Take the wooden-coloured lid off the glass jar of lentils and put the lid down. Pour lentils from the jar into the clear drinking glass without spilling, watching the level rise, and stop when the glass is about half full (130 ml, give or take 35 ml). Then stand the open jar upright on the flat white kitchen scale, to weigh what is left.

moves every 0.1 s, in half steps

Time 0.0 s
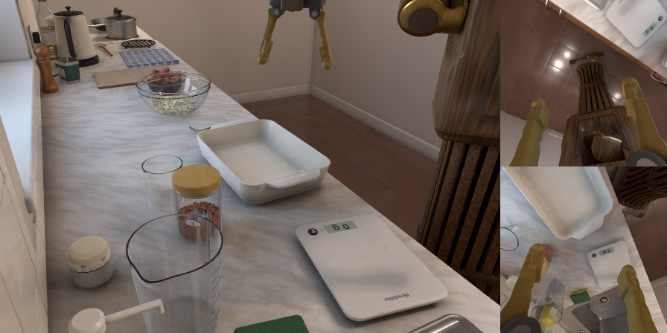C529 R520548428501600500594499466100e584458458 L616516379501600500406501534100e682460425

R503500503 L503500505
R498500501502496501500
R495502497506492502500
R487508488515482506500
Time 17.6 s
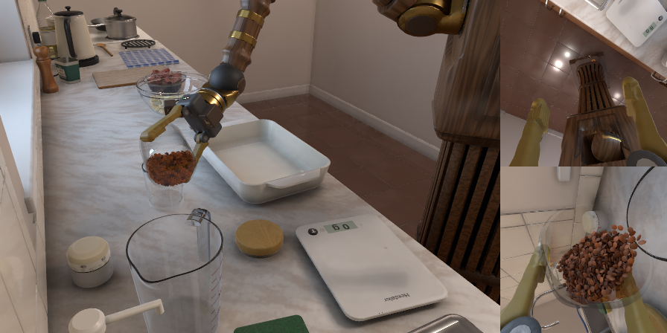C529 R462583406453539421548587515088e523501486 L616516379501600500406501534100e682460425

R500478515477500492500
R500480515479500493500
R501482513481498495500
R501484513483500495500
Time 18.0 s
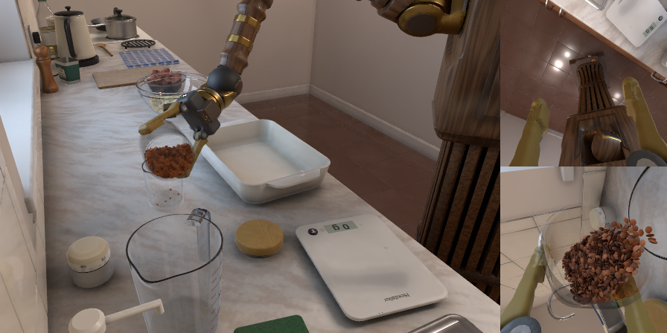C529 R462581407455531416552586504088e521505493 L616516379501600500406501534100e682460425

R501484513485500496500
R501484513486500496500
R501484511488500497500
R503486511490500497500
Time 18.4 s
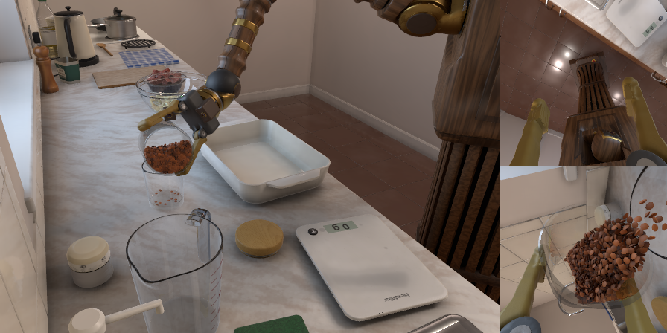C529 R461580408456525414554584497088e520508496 L616516379501600500406501534100e682460425

R504488509492500498500
R504488509494500498500
R502490509
hold
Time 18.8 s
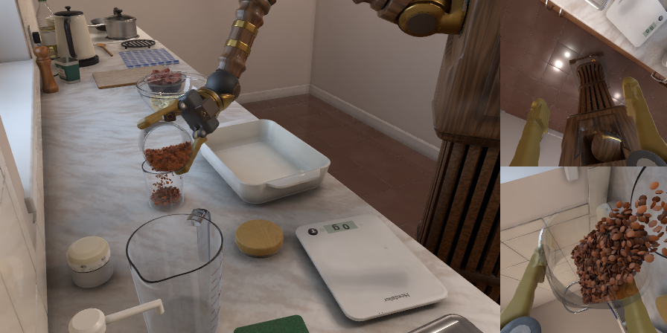C529 R461579408456523413555583494088e520509498 L616516379501600500406501534100e682460425

hold
hold
hold
hold
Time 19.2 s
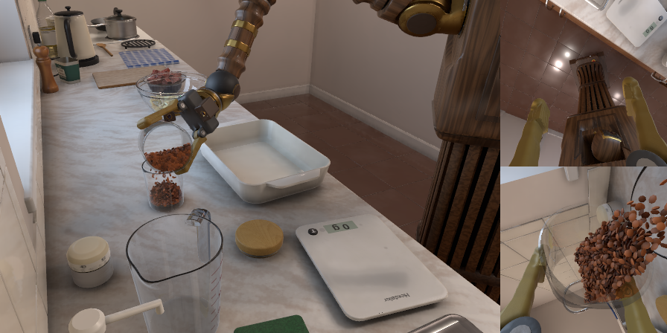C529 R461579408456523413555583494088e520509498 L616516379501600500406501534100e682460425

hold
hold
hold
R504488509494500498500
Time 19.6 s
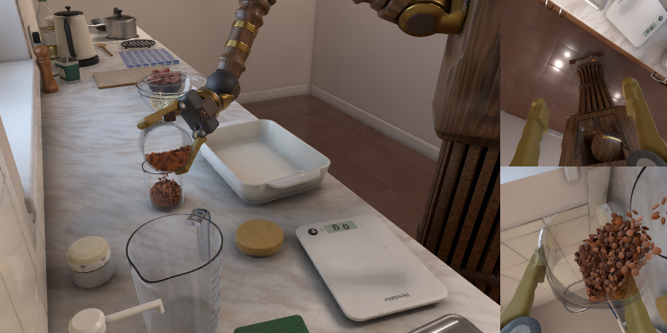C529 R461579408456523413555583494088e520509498 L616516379501600500406501534100e682460425

R503486511490498497500
R501486511490498497500
R502488509
hold
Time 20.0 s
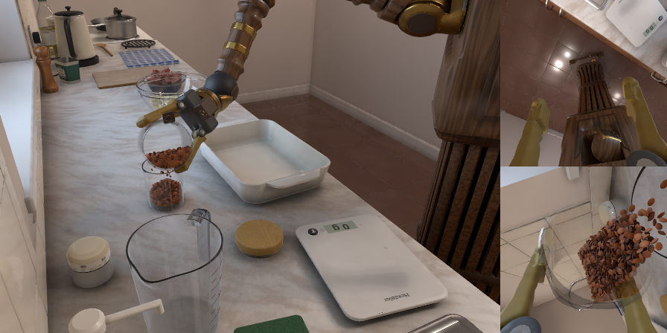C529 R461578409457520412557582491088e520510499 L616516379501600500406501534100e682460425

hold
hold
hold
R502490507
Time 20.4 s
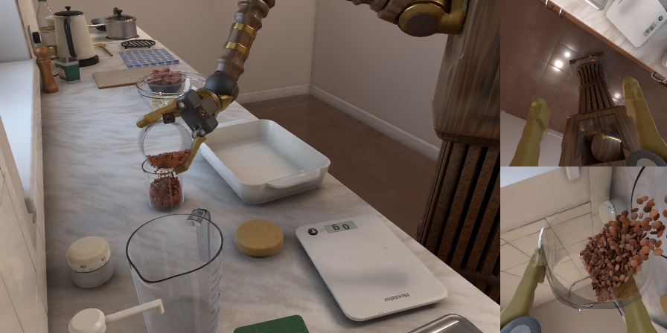C529 R461578409457520412557582491088e520510499 L616516379501600500406501534100e682460425

hold
hold
hold
hold
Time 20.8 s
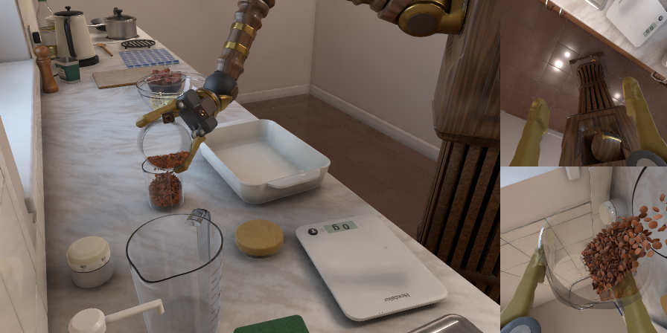C529 R461578409457520412557582491088e520510499 L616516379501600500406501534100e682460425

hold
hold
hold
hold
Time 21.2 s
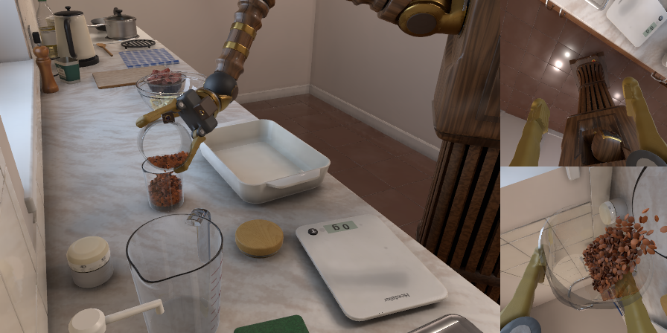C529 R461578409457520412557582491088e520510499 L616516379501600500406501534100e682460425

R504490509496502499500
R503488511494502498500
R503488511494500498500
hold
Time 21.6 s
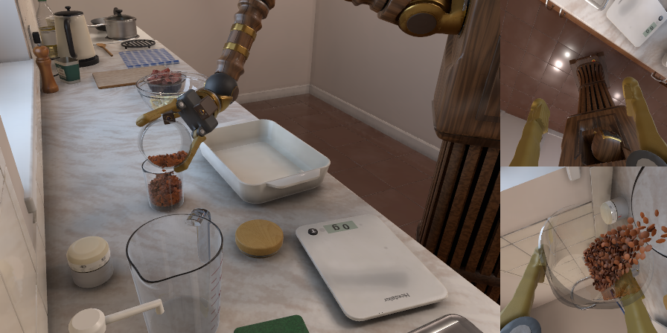C529 R461578409457518411558581488088e520511500 L616516379501600500406501534100e682460425

hold
hold
hold
hold
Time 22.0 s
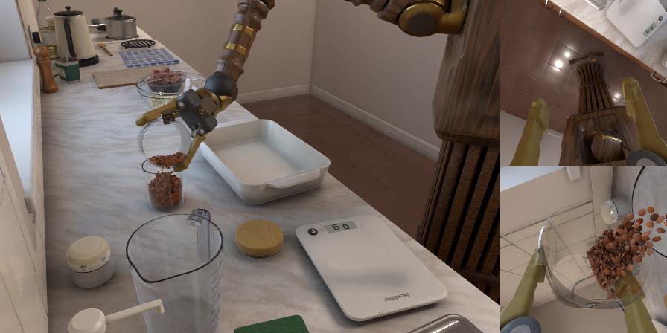C529 R461578409457517411558581488088e520511500 L616516379501600500406501534100e682460425

hold
hold
hold
R505492505506500502500
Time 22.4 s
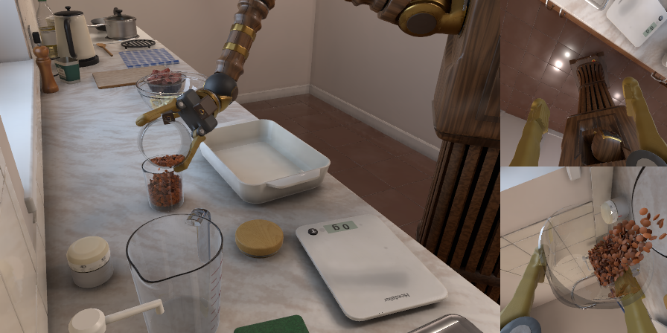C529 R461578409457518411558581488088e520511500 L616516379501600500406501534100e682460425

R506496502511500505500
R507502496523500508500
R510510492530500512500
R511512488538500514500
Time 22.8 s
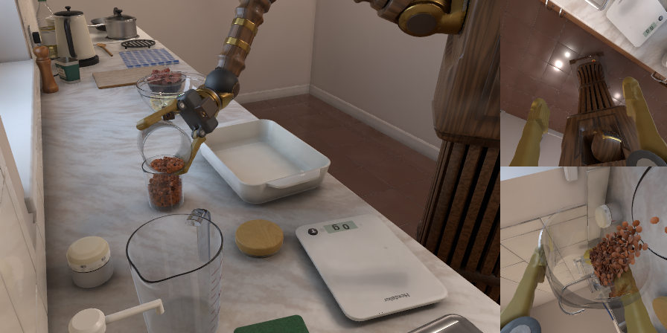C529 R461580407456528415553585500088e521507496 L616516379501600500406501534100e682460425

R511518488542500515500e511476418
R509518488544500515500e515476409
R509518490544500515500e520478398
R508516492542500515500e527478389
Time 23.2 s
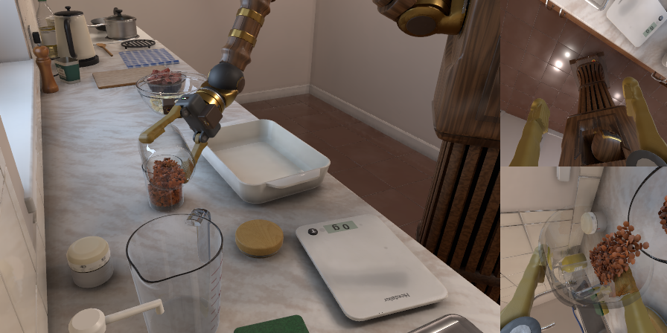C529 R462584405453545424545586523088e524500485 L616516379501600500406501534100e682460425

R508516494541500517500e533484382
R508512494541500517500e539488380
R507510496543500517500e545494382
R509506496539498518500
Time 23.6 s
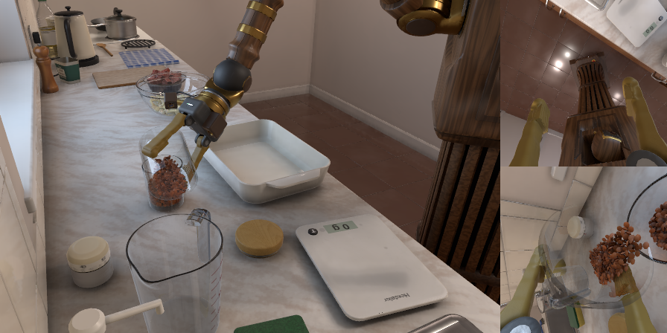C529 R463587403447558438536582545088e530494469 L616516379501600500406501534100e682460425

R513502497534492519500
R522500493524484521500
R531500493517476523500
R538500489510468525500
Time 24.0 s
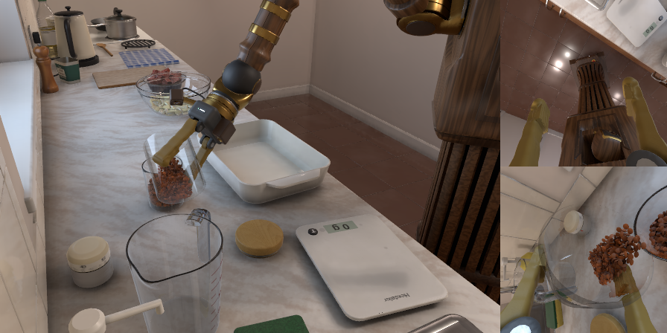C529 R467588401446560441520578560088e538492456 L616516379501600500406501534100e682460425

R540500488508464527500
R543498486506462526500
R544500489504462526500
R544500489504464526500
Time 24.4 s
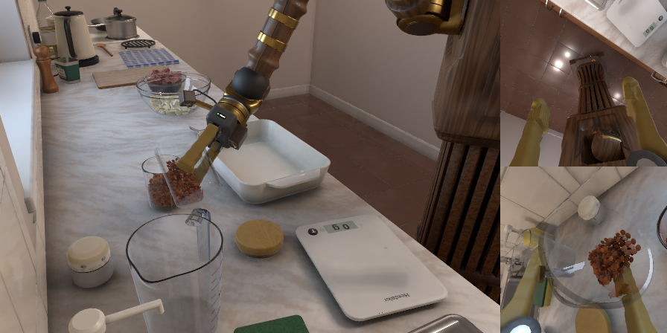C529 R474589398452553431493577564088e540494452 L616516379501600500406501534100e682460425

R545500487504464524500
R545500487506464526500
R544500489506462526500
R546502489506462526500e505530472
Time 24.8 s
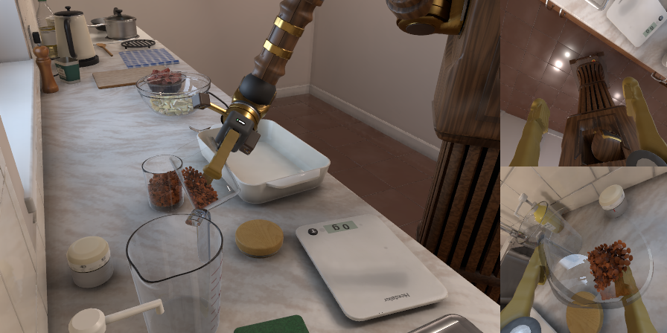C529 R482589395460549422466571562088e542496447 L616516379501600500406501534100e682460425

R547500487504462524500
R552500484504462524500
R555502485506462524500
R558502484506464526500
